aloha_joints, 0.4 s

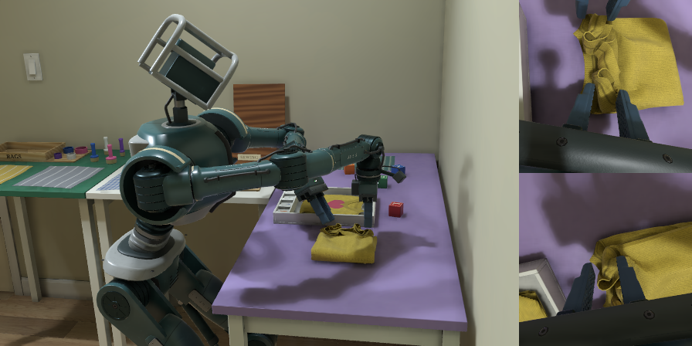R joints 94 -19 -96 43 97 -89 58, 496 139 838, 0 -3 -100, 6 -100 3, 29. L joints 64 60 -72 144 49 -73 72, 383 136 839, 53 -30 -80, -25 -95 20, 29. Torso joints 266. Base. Camera 646 -1453 1497, -26 92 -31, 96 26 -5
[1.116, 1.056, -1.258, 2.505, 0.860, -1.280, 1.256, 0.26, 1.633, -0.335, -1.680, 0.745, 1.689, -1.555, 1.014, 0.26, 0.266, 0.000, 0.000, 0.000]

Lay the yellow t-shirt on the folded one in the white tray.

[1.191, 1.060, -1.208, 2.515, 0.978, -1.366, 1.242, 0.26, 1.668, -0.311, -1.637, 0.767, 1.700, -1.574, 1.016, 0.26, 0.266, 0.000, 0.000, 0.000]
